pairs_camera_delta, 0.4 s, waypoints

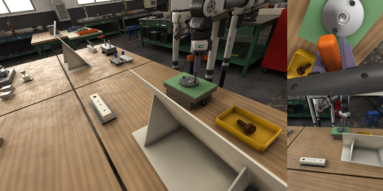R 227 -118 593, 12 82 56, 22 -57 79, 17. Base. Camera 429, -11 -82 -56

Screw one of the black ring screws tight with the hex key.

position x=-1 y=+1 z=+1 rotation rx=+6.2 ry=+45.5 rz=+31.0 grip=-17 | base forward=+0 left=+0 turn_left=+0.0
